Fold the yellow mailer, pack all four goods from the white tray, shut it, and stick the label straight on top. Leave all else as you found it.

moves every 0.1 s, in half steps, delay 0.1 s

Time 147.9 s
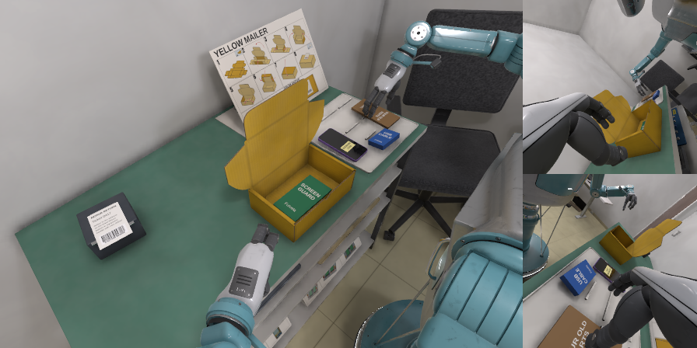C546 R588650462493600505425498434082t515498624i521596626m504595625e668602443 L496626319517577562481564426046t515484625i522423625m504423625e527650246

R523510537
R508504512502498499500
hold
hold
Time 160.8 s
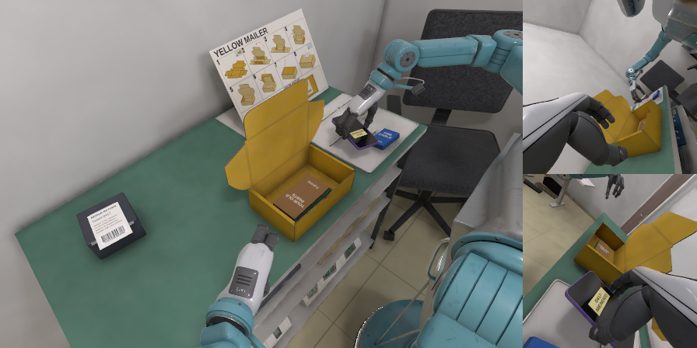C546 R561645429496600506409499458065t515509625i521589626m504588625e655601446 L496626319517577562481564426046t515484625i522423625m504423625e527651246

R475472432496558501500
R458484436496558501500
R446494443496558501500
R441496446496558501500
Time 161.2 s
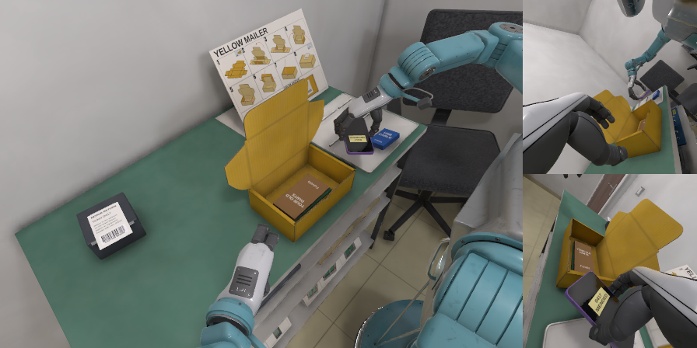C546 R555639413499600505400499505065t515509625i521589626m504588625e640597447 L496626319517577562481564426046t515484625i522423625m504423625e527651246

R439498447496558501500
R437498448496558501500e374488463
R437500448496558501500e379488452
R439500447497556502500e383492440
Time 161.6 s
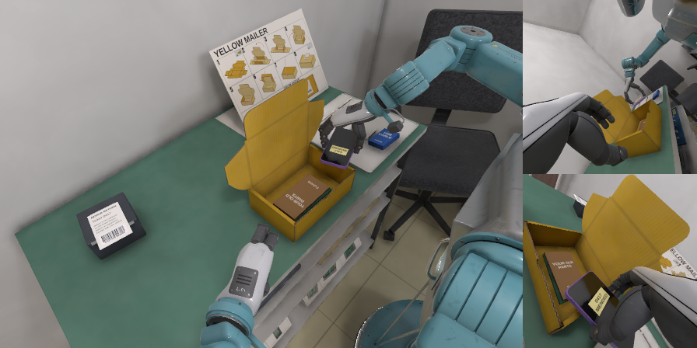C546 R542639402500600502412499547065t515509625i521589626m504588625e613595439 L496626319516577562481564425046t515484625i522423625m504423625e527650246

R439502447498546501500e398498437
R439502450498534501500e411500435
R440504452498518501500e429500440
R442506455e442502445
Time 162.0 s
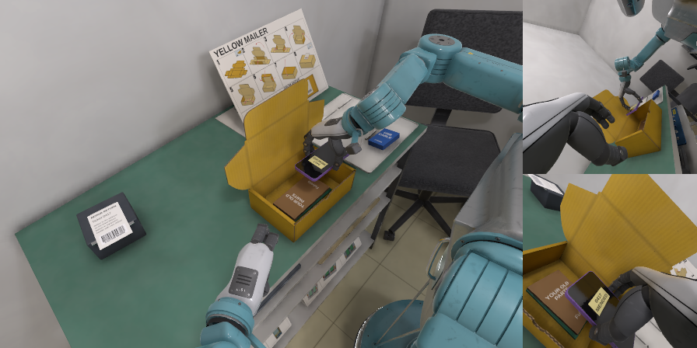C546 R529640391500600500430500572065t515509625i521589626m504588625e594595426 L496626319517577562481564425046t515484625i522423625m504423625e527651246

R450506464e459502455
R465506473e472502466
R481502486
hold
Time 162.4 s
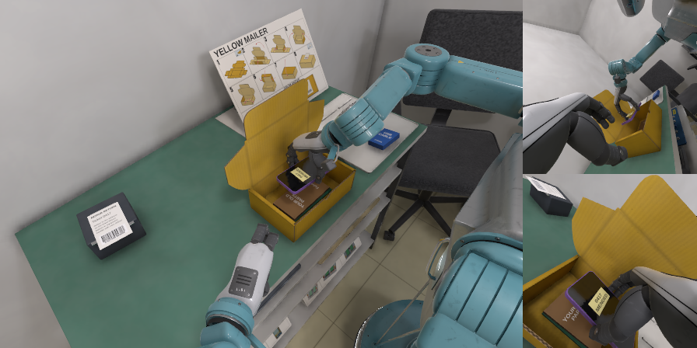C546 R519641384500600500431500572065t515509625i521589626m504588625e587595418 L496626319517577562481564426046t515484625i522423625m504423625e527650246

R500500500500500500500
hold
R500502500
R498514501
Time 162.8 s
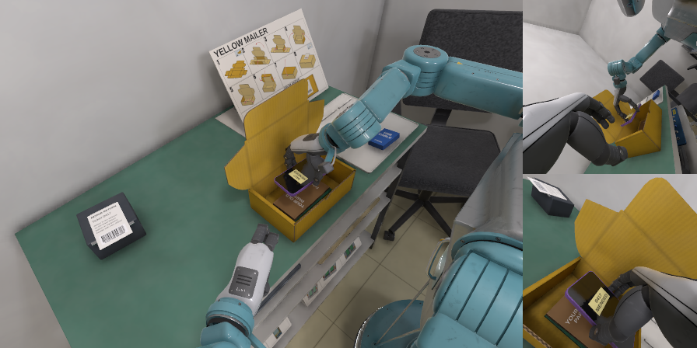C546 R519641384500600500431500572065t515509625i521589626m504588625e587595418 L496626319517577562481564426046t515484625i522423625m504423625e527650246

R498532501
R499556503
R499572503
R498564504
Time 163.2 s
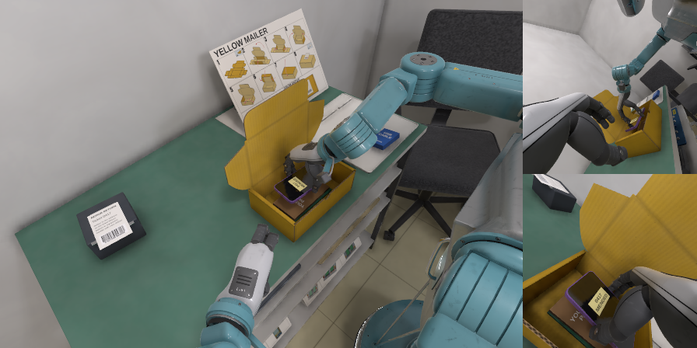C546 R519650384500600500431500572065t515509625i521589626m504588625e587600418 L496626319517577562481564426046t515484625i522423625m504423625e527650246

R498544501e502518499
R500526500
R500516500t499512499i499494500m501494499
R500510500t500504500i500498500m500498500
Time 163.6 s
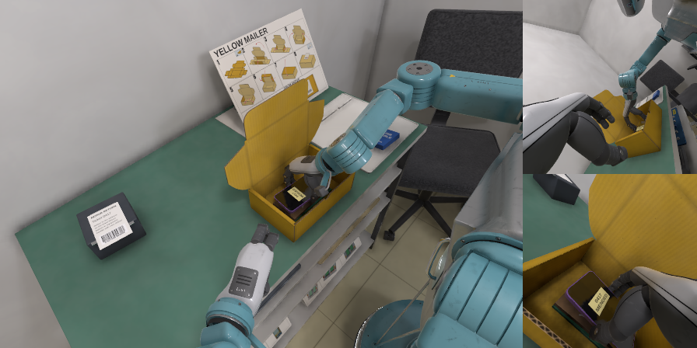C546 R518659384500600500431500572065t515509625i521589626m504588625e588605418 L496626319517577562481564426046t515484625i522423625m504423625e527650246

Rt500499500i500501500m500501500
Ri500501500m500501500
Rt500499500i500502500m500502500
Rt500498500i500503500m500502500
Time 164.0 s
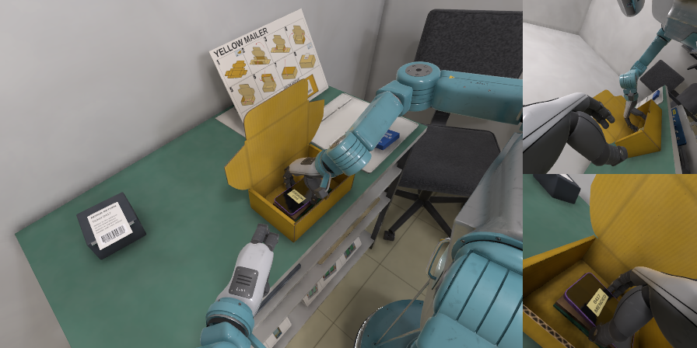C546 R518660384500600500431500572070t515506625i521591625m504590625e588606418 L496626319517577562481564426046t515484625i522423625m504423625e527650246

Rt500496500i500504500m500504500
Ri500502500m500502500
Rt500496500i500499500
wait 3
R502470499
